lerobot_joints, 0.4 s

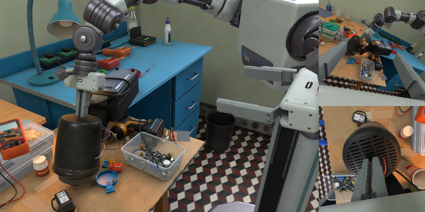R joints 110 6 -127 68 -40 26 -71, 671 -5 216, 21 29 -93, 82 -58 0, 6. L joints -25 56 73 134 -58 37 -80, 362 313 426, 62 -77 -13, -75 -63 20, 104. Torso joints 771. Camera 601 714 639, -20 -85 -49, -97 23 -1
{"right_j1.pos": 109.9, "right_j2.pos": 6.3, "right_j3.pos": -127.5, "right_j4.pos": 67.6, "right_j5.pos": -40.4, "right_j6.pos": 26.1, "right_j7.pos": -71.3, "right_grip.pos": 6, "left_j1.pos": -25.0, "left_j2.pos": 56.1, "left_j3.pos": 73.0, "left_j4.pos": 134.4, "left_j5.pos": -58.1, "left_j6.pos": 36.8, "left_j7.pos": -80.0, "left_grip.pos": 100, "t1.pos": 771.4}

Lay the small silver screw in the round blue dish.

{"right_j1.pos": 111.2, "right_j2.pos": 7.1, "right_j3.pos": -127.1, "right_j4.pos": 68.7, "right_j5.pos": -41.1, "right_j6.pos": 26.5, "right_j7.pos": -71.0, "right_grip.pos": 4, "left_j1.pos": -25.0, "left_j2.pos": 56.1, "left_j3.pos": 73.0, "left_j4.pos": 134.5, "left_j5.pos": -58.1, "left_j6.pos": 36.8, "left_j7.pos": -80.0, "left_grip.pos": 100, "t1.pos": 771.4}
